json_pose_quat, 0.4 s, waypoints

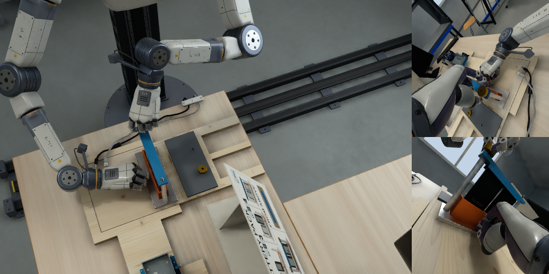R 541 -171 38, 18 63 -75, 19 73 66, 0, tips 21 44 80, 17 48 124, 6 44 74, -10 40 66, -23 39 60. L 453 -136 196, 0 0 -100, -82 57 0, 3, tips 0 -35 124, 31 -62 125, 7 -44 70, -10 -42 62, -21 -41 56. Camera 1143 -249 1340, -45 20 -87, 37 93 2
{"right": {"position": [0.541, -0.171, 0.038], "rotation": [0.050, 0.123, 0.928, 0.349], "gripper": 0.000, "thumb": [0.021, 0.044, 0.080], "index": [0.017, 0.048, 0.124], "middle": [0.006, 0.044, 0.074], "ring": [-0.010, 0.040, 0.066], "little": [-0.023, 0.039, 0.060]}, "left": {"position": [0.453, -0.136, 0.196], "rotation": [0.001, -0.462, 0.887, 0.001], "gripper": 0.003, "thumb": [0.000, -0.035, 0.124], "index": [0.031, -0.062, 0.125], "middle": [0.007, -0.044, 0.070], "ring": [-0.010, -0.042, 0.062], "little": [-0.021, -0.041, 0.056]}}

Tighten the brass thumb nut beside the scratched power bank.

{"right": {"position": [0.540, -0.172, 0.026], "rotation": [0.047, 0.124, 0.931, 0.341], "thumb": [0.021, 0.045, 0.080], "index": [0.020, 0.033, 0.117], "middle": [0.006, 0.044, 0.075], "ring": [-0.010, 0.040, 0.067]}, "left": {"position": [0.454, -0.137, 0.195], "rotation": [0.000, -0.461, 0.887, 0.002], "gripper": 0.017, "thumb": [0.017, -0.026, 0.124], "index": [0.015, -0.070, 0.125]}}
